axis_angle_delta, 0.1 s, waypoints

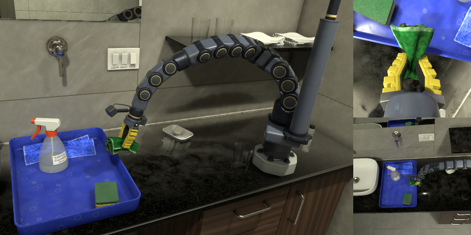R 486 312 949, 23 23 -94, 79 -61 5, 7. Camera 97 1122 1462, 24 -87 -42, -95 -31 10

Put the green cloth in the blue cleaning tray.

position: 6.4 4.5 -4.6; rotation: 0.63 -0.76 -0.16 6.1; gripper: 0.8
